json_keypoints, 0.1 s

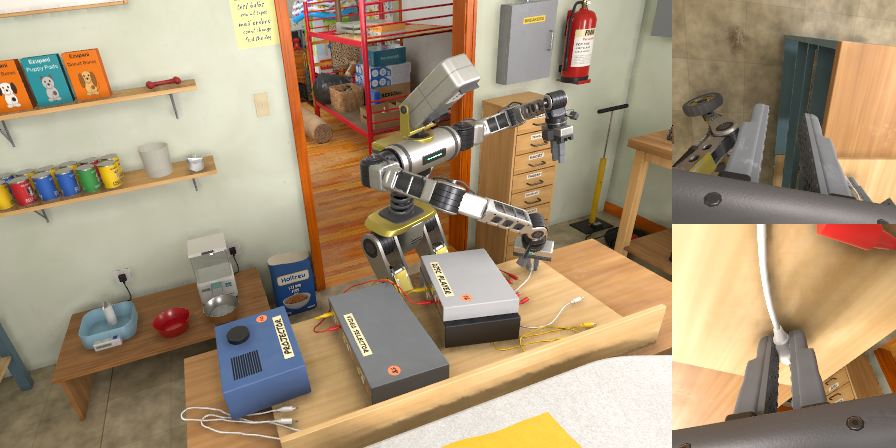R 463 74 25, -16 36 -92, -92 -40 0, 10. L 339 402 273, 16 5 -99, 88 -45 12, 25. Base. Camera 1094 -1131 897, -72 51 -47, 61 78 -10
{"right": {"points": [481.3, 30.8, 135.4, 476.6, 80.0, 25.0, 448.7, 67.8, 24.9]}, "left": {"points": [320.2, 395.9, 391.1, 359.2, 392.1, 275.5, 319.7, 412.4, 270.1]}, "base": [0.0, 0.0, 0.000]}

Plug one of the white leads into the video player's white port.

{"right": {"points": [481.4, 30.7, 146.3, 471.9, 77.9, 35.9, 453.4, 69.8, 35.9]}, "left": {"points": [320.5, 396.0, 391.0, 359.4, 392.1, 275.4, 320.0, 412.4, 270.1]}}
